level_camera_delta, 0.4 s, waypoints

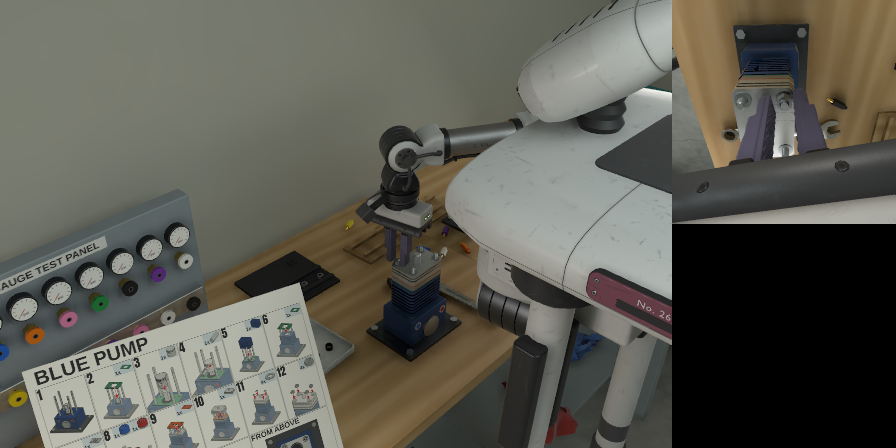R 91 743 1033, -1 100 0, -82 -1 58, 18. Base. Camera 1751, -2 54 84, 100 3 0

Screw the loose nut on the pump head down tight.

R500501500500388500500 B500500500
